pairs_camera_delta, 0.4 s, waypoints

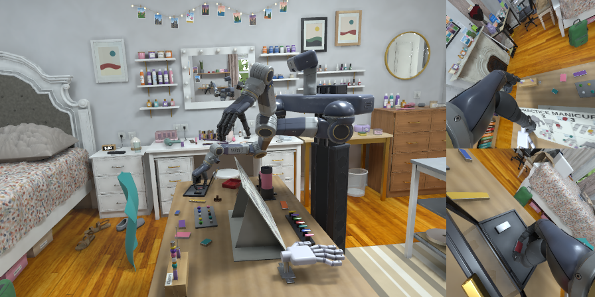R -132 224 1713, 5 98 21, -96 10 -26, 13, tips 15 27 124, 15 67 125, 7 44 69, -10 41 61, -21 40 56. L 41 -48 1054, 5 98 21, 87 -15 48, 96, tips 15 12 123, 21 -106 124, 4 -106 125, -13 -107 122, -28 -104 102. Base. Camera 595, -5 -98 -21

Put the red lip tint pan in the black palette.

R: position x=+0 y=-6 z=-2 rotation rx=+0.0 ry=+0.3 rz=-0.1 grip=-13 thumb thumb_x=+1 thumb_y=+8 thumb_z=-2 index index_x=+1 index_y=-9 index_z=-2 middle middle_x=+0 middle_y=+0 middle_z=-4 ring ring_x=+0 ring_y=+1 ring_z=-4 little little_x=+0 little_y=+1 little_z=-3 | L: position x=+0 y=+0 z=+0 | base forward=+0 left=+0 turn_left=+0.0
